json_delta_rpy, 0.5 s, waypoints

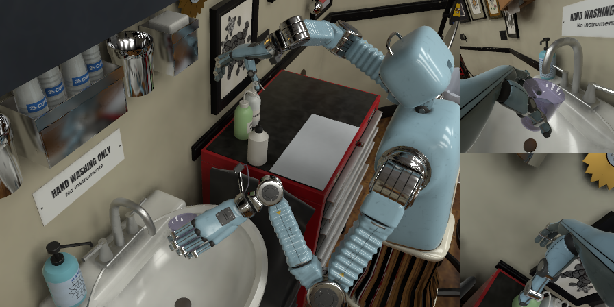R 598 -14 311, 0 0 -100, 100 0 0, 108, tips 16 23 126, 25 155 127, 7 155 127, -11 156 122, -28 156 103. L 507 414 96, 56 -13 -82, -32 -95 -6, 71, tips 16 -44 128, 25 -132 127, 6 -131 127, -11 -127 122, -28 -128 107. Camera 40 1053 988, 37 -69 -62, -87 -49 1

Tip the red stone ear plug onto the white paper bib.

{"right": {"position": {"x": -0.2, "y": 0.2, "z": -0.3}, "rotation": {"roll": -0.1, "pitch": 0.0, "yaw": 0.0}}, "left": {"position": {"x": -44.2, "y": 80.3, "z": -14.1}, "rotation": {"roll": 5.3, "pitch": 10.0, "yaw": -16.0}, "grip": 0.52, "thumb": {"thumb_x": 0.1, "thumb_y": -7.5, "thumb_z": 1.0}, "index": {"index_x": -0.5, "index_y": 7.9, "index_z": 0.0}, "middle": {"middle_x": 0.1, "middle_y": 4.7, "middle_z": -0.1}, "ring": {"ring_x": 0.1, "ring_y": 1.5, "ring_z": 0.0}, "little": {"little_x": 0.0, "little_y": 0.2, "little_z": 0.0}}}
